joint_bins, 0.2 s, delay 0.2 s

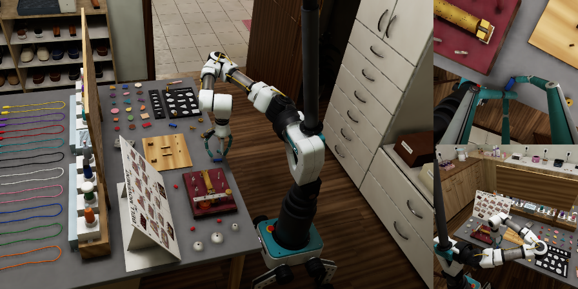R joints 119 63 -92 136 -77 93 -13, 361 -187 43, 0 0 -100, -7 -100 0, 47, tips 0 23 178, 29 16 200, -29 17 200. Torso joints 173. Base. Camera 758 982 1228, -23 -71 -67, -96 26 6

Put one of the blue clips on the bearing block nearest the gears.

122 129 125 130 121 124 129 84 128 133 124 128 128 128 128 128 128 128 128 128 128
